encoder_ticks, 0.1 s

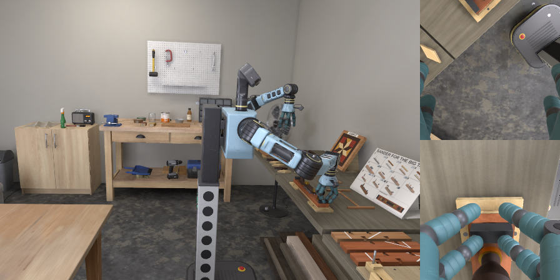R joints 61 36 -75 90 -112 86 51, 491 -147 69, 0 3 -100, -100 0 0, 16, tips 18 -16 131, 19 16 131, -19 16 130, -19 -15 130. L joints 116 62 -85 113 113 -110 105, 386 247 386, 0 0 -100, -65 -76 0, 112, tips 18 66 131, 19 -66 131, -19 -66 131, -19 66 131. Torso joints 714. Base. Camera -208 -1509 660, 7 98 -21, 100 -6 4
2742,2457,1199,3072,774,3029,2629,16,18,-16,131,19,16,131,-19,16,130,-19,-15,130,3369,2754,1080,3337,3336,794,3244,112,18,66,131,19,-66,131,-19,-66,131,-19,66,131,714,0,0,2048

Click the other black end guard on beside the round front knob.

2745,2454,1197,3067,773,3034,2629,16,18,-17,131,19,16,131,-19,16,131,-19,-16,132,3368,2750,1079,3330,3335,794,3241,111,18,66,131,19,-66,131,-19,-66,131,-19,66,131,713,0,0,2048
